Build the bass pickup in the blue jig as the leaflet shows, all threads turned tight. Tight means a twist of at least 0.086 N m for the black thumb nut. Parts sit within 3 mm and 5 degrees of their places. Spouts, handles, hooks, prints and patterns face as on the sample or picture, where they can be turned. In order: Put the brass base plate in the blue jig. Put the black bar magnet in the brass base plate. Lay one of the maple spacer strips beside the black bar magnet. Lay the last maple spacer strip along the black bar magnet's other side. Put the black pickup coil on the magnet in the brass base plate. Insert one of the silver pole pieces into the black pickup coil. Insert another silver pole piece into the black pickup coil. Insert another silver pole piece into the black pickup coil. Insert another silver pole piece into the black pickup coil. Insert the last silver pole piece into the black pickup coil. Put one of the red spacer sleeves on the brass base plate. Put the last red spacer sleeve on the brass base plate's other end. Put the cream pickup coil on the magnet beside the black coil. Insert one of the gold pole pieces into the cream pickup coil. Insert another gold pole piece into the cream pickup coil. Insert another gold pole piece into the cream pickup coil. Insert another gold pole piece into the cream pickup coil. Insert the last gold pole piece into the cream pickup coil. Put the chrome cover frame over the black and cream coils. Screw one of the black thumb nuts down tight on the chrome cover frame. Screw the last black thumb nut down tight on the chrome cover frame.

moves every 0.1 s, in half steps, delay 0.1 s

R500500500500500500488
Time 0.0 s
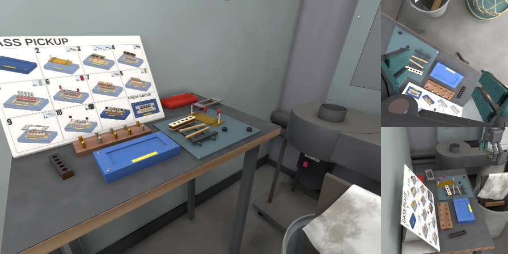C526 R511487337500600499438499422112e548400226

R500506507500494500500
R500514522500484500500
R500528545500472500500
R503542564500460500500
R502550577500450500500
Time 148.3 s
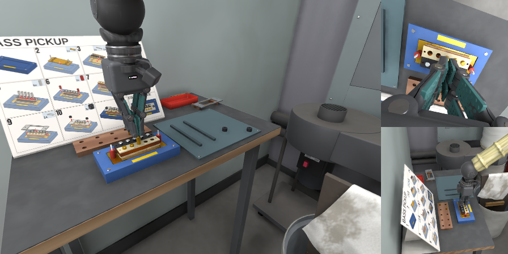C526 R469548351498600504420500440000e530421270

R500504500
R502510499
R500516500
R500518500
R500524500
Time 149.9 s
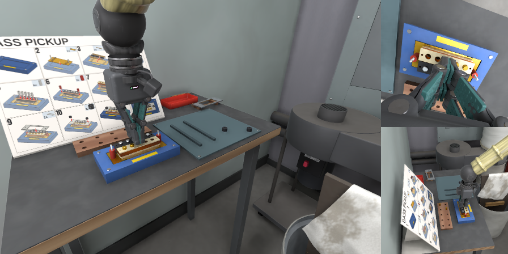C526 R469553351498600503420500440000e529423272

R472470553497500499524
R461482570496500498500
R457498577496500498500
R457508575
R462514567499500498500
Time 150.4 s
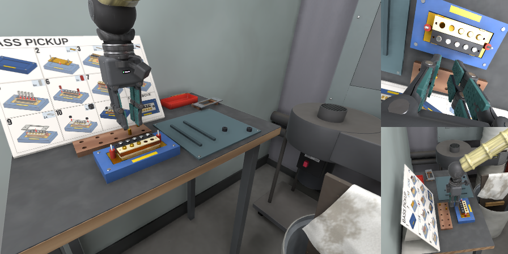C526 R461548366499600501420500440024e526431281

R475520547
R486526523
R496516505
hold
hold
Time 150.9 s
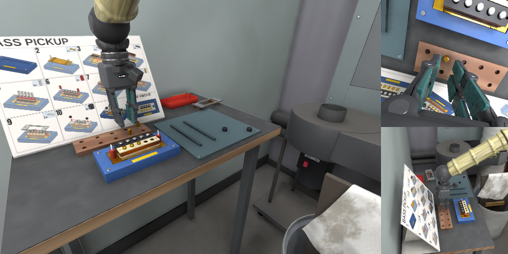C526 R456554377500600500420500441024e521442290

hold
R501510502500500500497
R503520501
R502524499
R500522500
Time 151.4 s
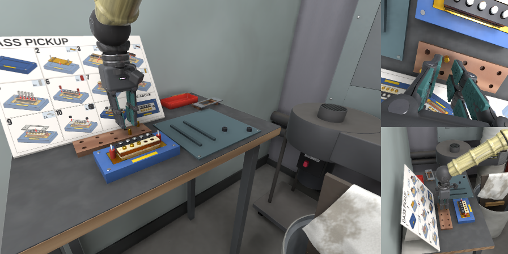C526 R456556377500600500420500441021e521443291

R500512500
R500504500
hold
R501500497500500500479
hold
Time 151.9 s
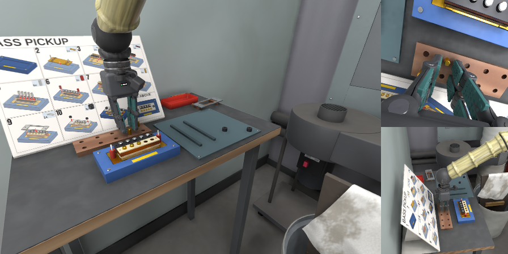C526 R456559377500600500420500441021e521444292

hold
hold
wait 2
R500490500
R500474500
R506456491
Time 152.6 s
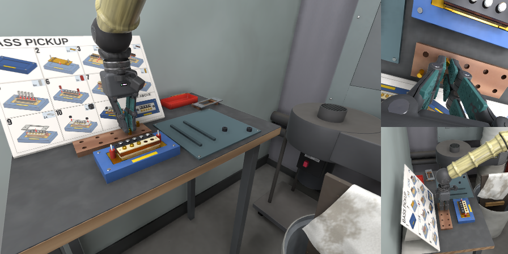C526 R456558377500600500420500441008e521444291

R517440475
R533440455
R546460435e528434444
R553484426e526440443
R554498428
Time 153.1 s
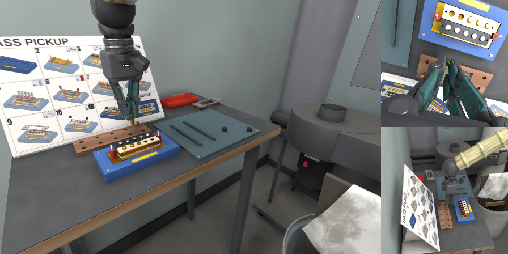C526 R462545367500600500420500440008e527431282

R543506441
R529514460
R515516479
hold
hold
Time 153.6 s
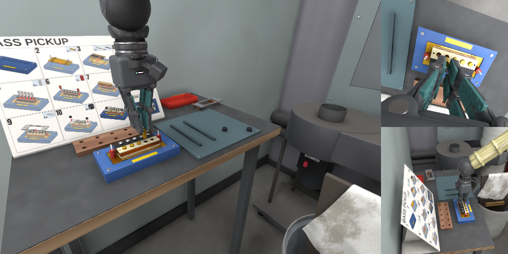C526 R472547354500600500420500440008e532421273

hold
hold
hold
R499502498
R499504498
R500506500
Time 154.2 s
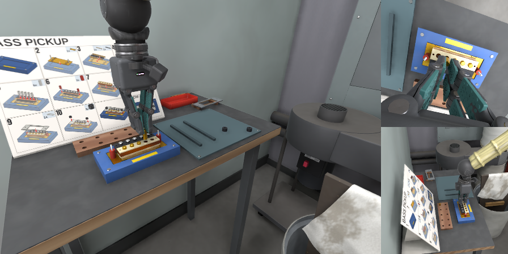C526 R472548354500600500420500440008e532422273

R500508500
R500508500
R500508500
R500508500
R499508498
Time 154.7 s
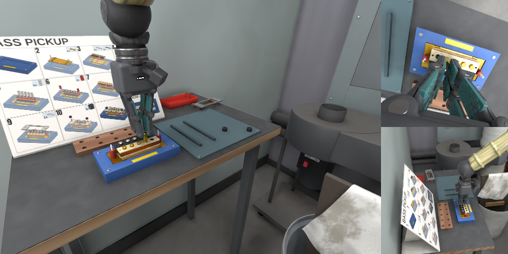C526 R472550354500600500420500440008e531422274

R499508498
R500508500
hold
R500506500
hold
hold
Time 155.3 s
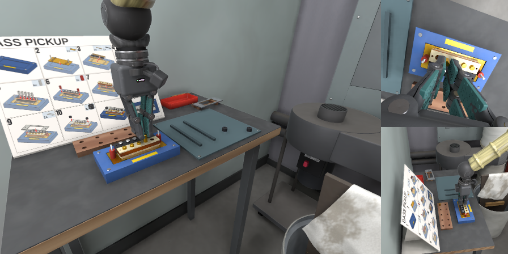C526 R472551354500600500420500440008e531423274

R500500500
hold
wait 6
R500500500500500500510
R500500500500500500506
hold
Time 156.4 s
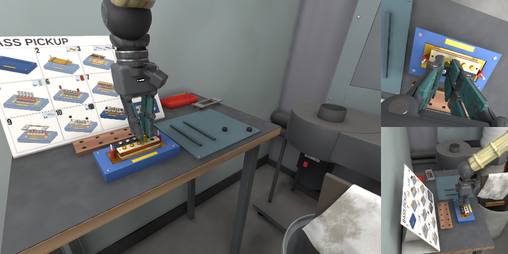C526 R472551354500600500420500440018e531423274

hold
R499496498
R499488498505500504500
R501484497509500506500
R502486496
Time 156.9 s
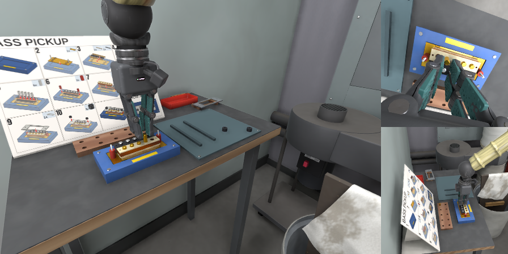C526 R472549354498600502420500440014e532422274

hold
hold
R500500500500500500486
R500498500
hold
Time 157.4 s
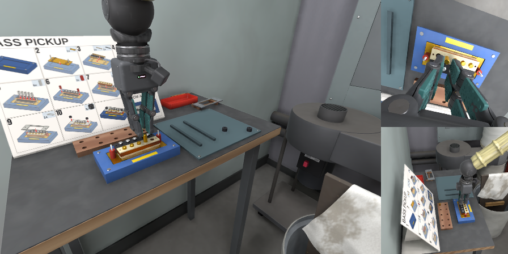C526 R472548353497600504420500440008e532420272

hold
R500502500
R501508497
R499516498
R500518500
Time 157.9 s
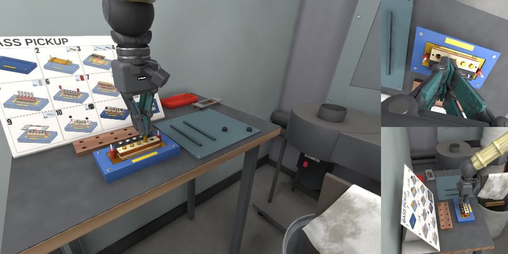C526 R472549353497600504420500440000e532421272

R500522500
R498524501
R498522501
R498520501
R500522500
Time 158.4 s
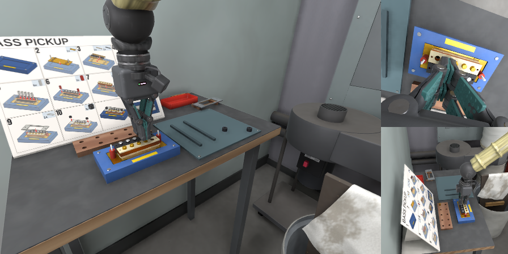C526 R472552353498600503420500440000e531422273

R498526501
R499524503
R498502501500500500500
hold
hold
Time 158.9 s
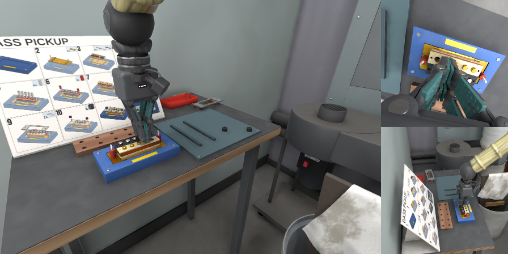C526 R472553353498600503420500440000e531423274

R500502500
hold
hold
R500506500501500502500
R500508500
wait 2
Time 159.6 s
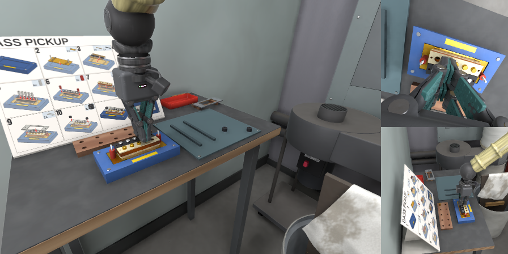C526 R472553353497600503420500440000e531422274

R499492503
R497480507
R487474532
R476478558499500498524
R467492578
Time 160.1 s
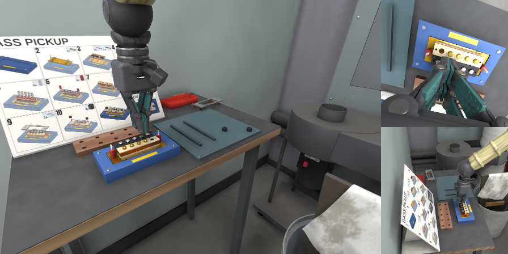C526 R470549358497600504420500440000e532422275

R466498584497500499500
R466498584497500499500
R466500584499500498500
R466508581499500498500
R470514572
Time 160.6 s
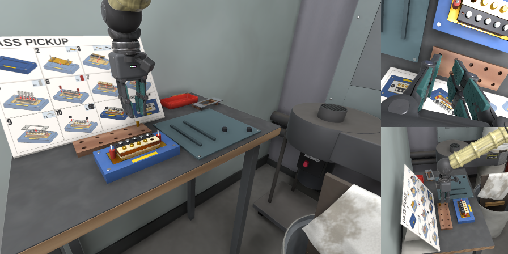C526 R461548381500600501420500440024e526437291

R481522545
R494526516
R497516499
hold
R499498498500500500500
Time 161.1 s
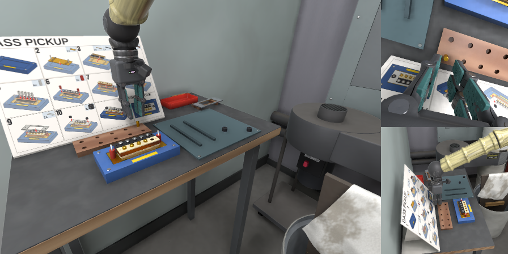C526 R458553390500600500420500441024e523449299

hold
R500500500
R500502500500500500491
R503510501
R504518500
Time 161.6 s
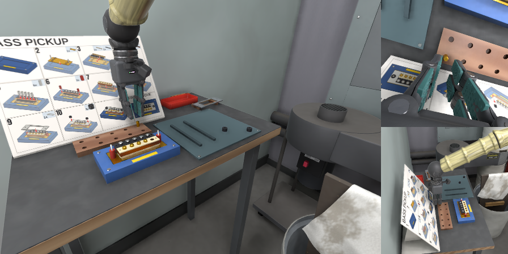C526 R458554390500600500420500441015e523449299

R503522501
R500522500
R500514500
R502506499
hold
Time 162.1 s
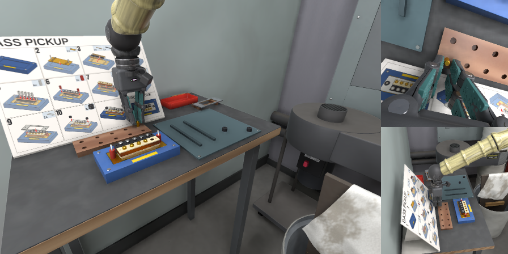C526 R459559390500600500420500441015e523451300

R500498500500500500485
hold
hold
hold
R499492498
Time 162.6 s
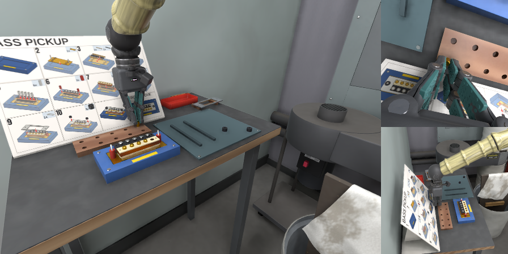C526 R459559390500600500420500441008e523451300

R501476497
R505456490
R513438473
R524440452
R534458431
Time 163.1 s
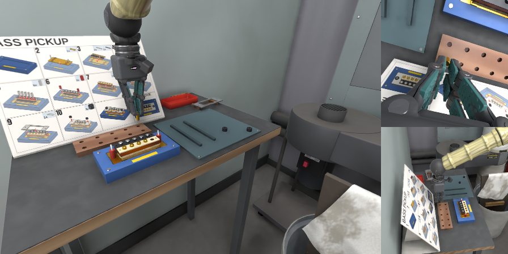C526 R461549386499600500420500441008e525445297

R541478419e520430438
R544492417
R543500418
R541504419499500498500
R534508434
